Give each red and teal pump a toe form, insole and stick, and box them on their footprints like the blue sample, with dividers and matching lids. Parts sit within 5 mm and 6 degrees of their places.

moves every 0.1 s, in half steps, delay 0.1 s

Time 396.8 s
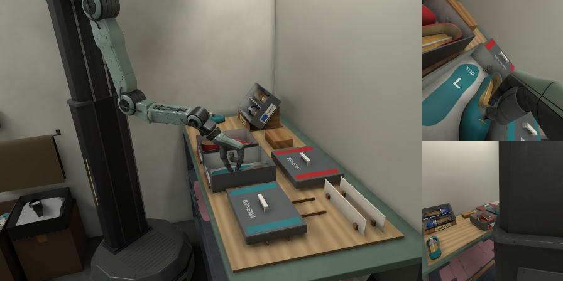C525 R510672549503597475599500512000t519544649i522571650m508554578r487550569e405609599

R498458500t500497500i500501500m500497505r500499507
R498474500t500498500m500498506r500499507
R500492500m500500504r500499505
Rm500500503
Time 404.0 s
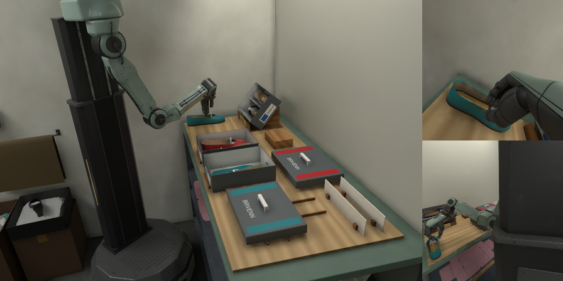C525 R480671722497598518496482598015t520539649i531573650m508573650r487549580e421640632

R500520500e500532502
R500508500
hold
hold
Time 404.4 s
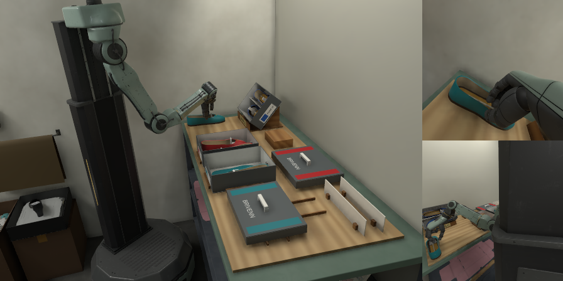C525 R480675722497598518496482598015t520539649i531573650m508573650r487549580e422647633

hold
R498514498
R496524499
R498526498500500498500
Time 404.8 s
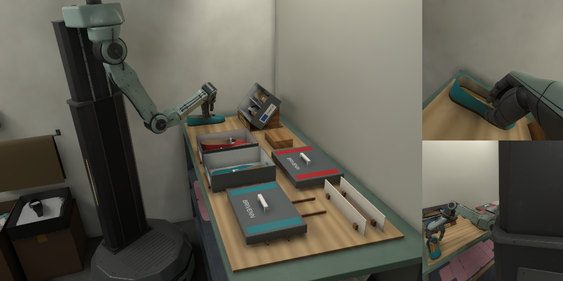C525 R480677722497598518496482598015t520539649i531573650m508573650r487549580e421646633

R500522500
R500512500
hold
hold
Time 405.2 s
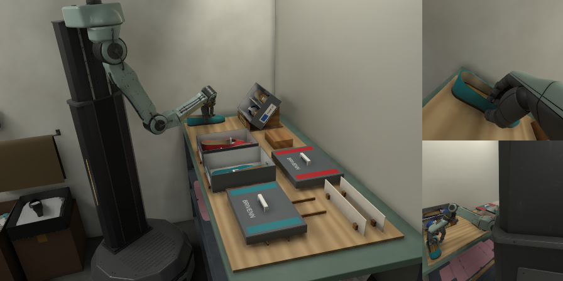C525 R480680722498598518495482598015t520539649i531573650m508573650r487549580e420647632

Rt500503500i500496500m500496500
Rt500505500i500495500m500494500
Ri500494500m500494500
Rt500504500i500494500m500494499
Rt500504500i500494499m500494499
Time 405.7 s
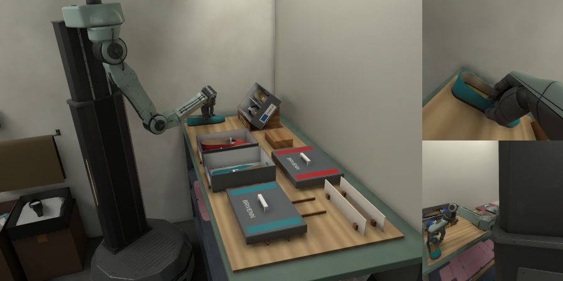C525 R480680722498598518495482598004t520544649i531567650m508566650r487549580e420647632

Rt500504500i500495500
Rt500502499i499498499m500499499
Rt501507497i499496498m499497498r500500498
Rt501512496i498495497m499495497r500500496
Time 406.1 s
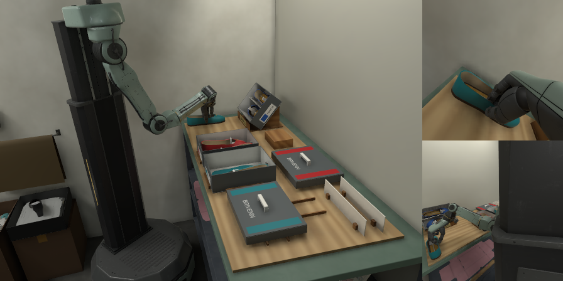C525 R480680722498598518495482598001t520545649i531565650m508565650r487549580e420647632

Rt501512496i499494498
Rm500494497r500500497
Rr500500497
Rr500500497
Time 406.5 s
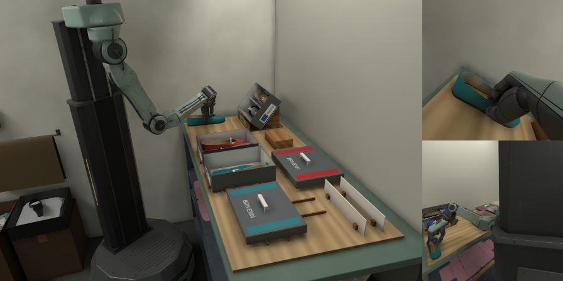C525 R480681722498598518495482598000t520546648i531564650m508564650r487549575e420647632

Rr500501497
Rr500501497
hold
Rr500501497
R500490500502500502500
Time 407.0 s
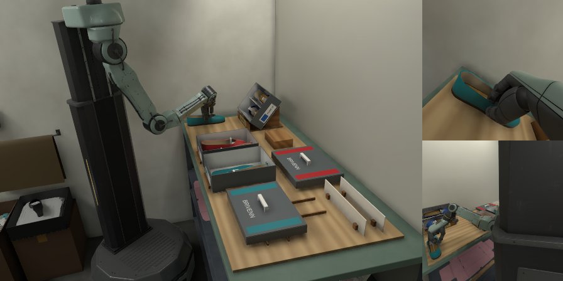C525 R480681722498598518495482598000t520546648i531564650m508564649r487550570e420647632

R500474498506500501500
R500462498510500500500r500501498
R499460496512500502500
R499468496510500502500
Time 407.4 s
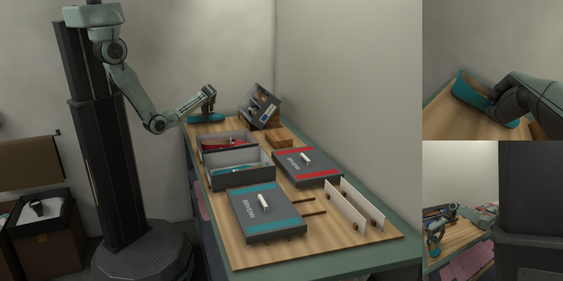C525 R480675722497597523496477597000t520546648i531564650m508564650r486551568e420647631

hold
hold
hold
R500498500
